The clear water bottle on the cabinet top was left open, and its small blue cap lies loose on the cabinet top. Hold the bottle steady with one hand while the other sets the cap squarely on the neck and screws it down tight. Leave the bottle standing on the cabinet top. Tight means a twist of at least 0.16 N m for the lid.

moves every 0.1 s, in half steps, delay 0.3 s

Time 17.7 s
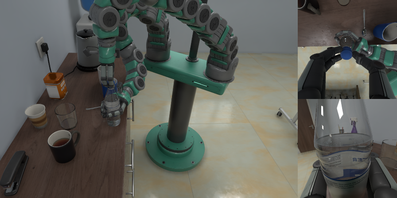C538 R461638402459500409409499541000t500489644i512505644m488506644e462588492 L466605413500600500517500599022t500519645i512481646m488480646e518538447

L501504498502584500500
L501504498502586500500
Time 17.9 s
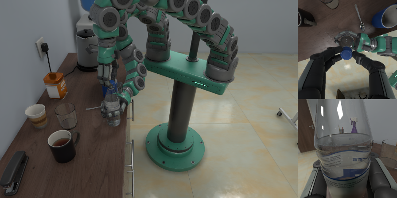C538 R461638402459500409409499541000t500489644i512505644m488506644e462588492 L466605413500600500545500589022t500519645i512481646m488480646e519538447

L501504498500586500500
L503504497500586498500
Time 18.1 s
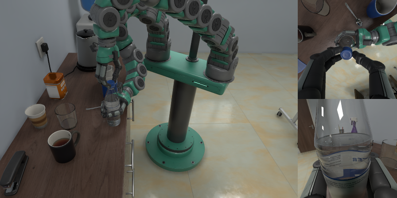C538 R461638402459500409409499541000t500489644i512505644m488506644e462588492 L466605413500600500564500577022t500519645i512481646m488480646e519539446

L502504500500586498500
L500506498502584500500
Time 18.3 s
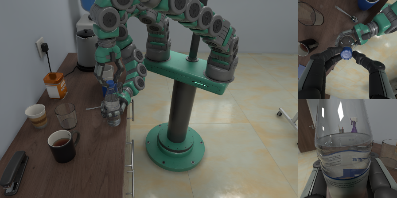C538 R461638402459500409409499541000t500489644i512505644m488506644e462588492 L466606412500600500588500548022t500519645i512481646m488480646e520540444

L500506498502584500500
L501504498500584500500
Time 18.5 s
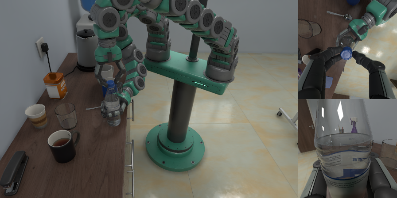C538 R461638402459500409409499541000t500489644i512505644m488506644e462588492 L467606412500600499598500519022t500519645i512481646m488480646e520542443

L500504500500584500500
L500504498500586498500
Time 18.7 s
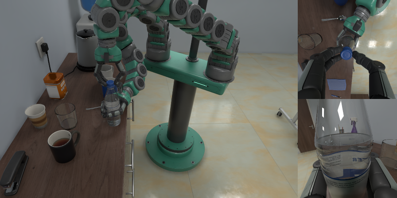C538 R461638402459500409409500541000t500489644i512505644m488506644e462588492 L466606412500600500600500496021t500519645i512481646m488480646e521544442

L500504498500580498500
L500504500500572498500
